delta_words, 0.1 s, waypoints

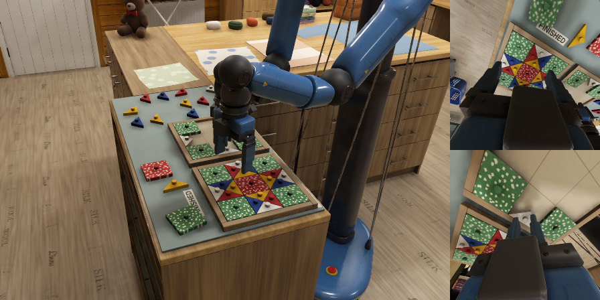R 12 665 1105, 0 100 0, 38 0 93, 23. L 29 558 842, 0 100 0, -63 0 78, 94. Base. Camera 1610, 1 54 84, 100 -2 0

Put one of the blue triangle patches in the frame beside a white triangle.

R left 35 up 5 away 17 ccw 1 L right 0 B500500500
